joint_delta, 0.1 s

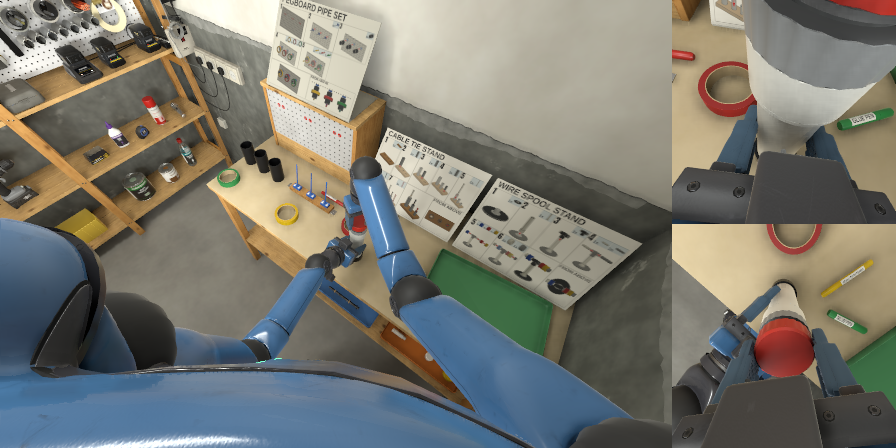R joints -28 35 69 0 -104 -5, 572 48 240, 1 0 -100, 55 -84 0, 56. L joints -13 0 76 36 -23 -43, 571 48 100, 75 -41 -53, -48 -88 0, 49. Torso joints 831. Base. Camera 98 16 944, 53 12 -84, 22 -98 0

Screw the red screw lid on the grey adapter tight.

R500503492501498790490 L500502498499499503490 B500500500
